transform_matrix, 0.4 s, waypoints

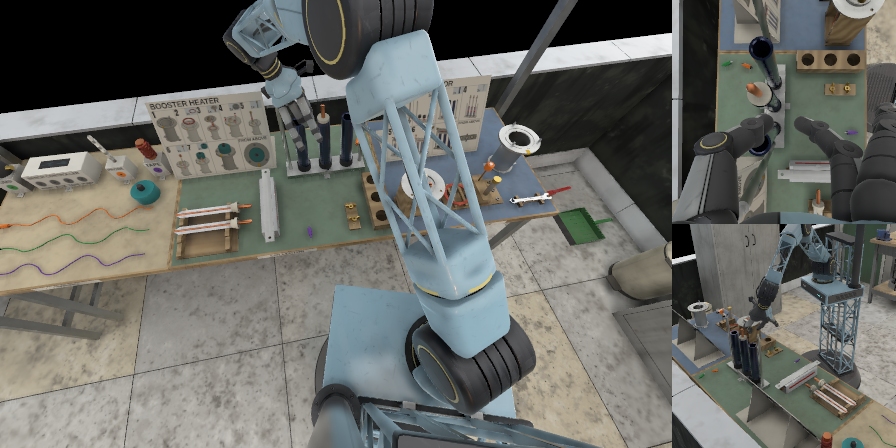R 714 390 1072, 16 -42 -89, -97 -25 -6, 27, tips 0 -26 176, 30 117 164, 0 24 178, -30 123 158. Camera 4 211 1688, 47 6 -88, 12 -99 0
matrix: 0.198 -0.967 0.159 0.714 -0.872 -0.248 -0.422 0.390 0.448 -0.055 -0.892 1.072; gripper: 0.027; thumb: 0.000 -0.026 0.176; index: 0.030 0.117 0.164; middle: 0.000 0.024 0.178; ring: -0.030 0.123 0.158

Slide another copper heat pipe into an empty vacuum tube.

matrix: 0.214 -0.940 0.264 0.640 -0.977 -0.210 0.044 0.412 0.014 -0.267 -0.963 1.029; index: 0.030 0.124 0.157; ring: -0.030 0.124 0.157
